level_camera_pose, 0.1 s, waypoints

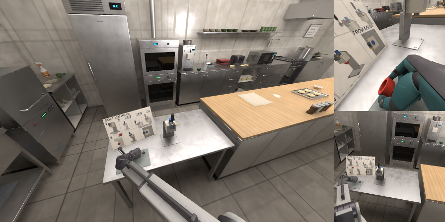R -273 840 560, -34 76 56, 85 0 52, 16, tips 15 20 122, 15 69 123, 6 33 77, -8 29 70, -17 31 62. Base. Camera 875, 0 59 80, 100 0 0
R432710390466576556585500552016t500500500i500500500m500500500r500500500l500500500 B500500500

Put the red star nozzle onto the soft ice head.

R436704393466576555585500552001t501515497i501487498m500499496r500499496l501500497
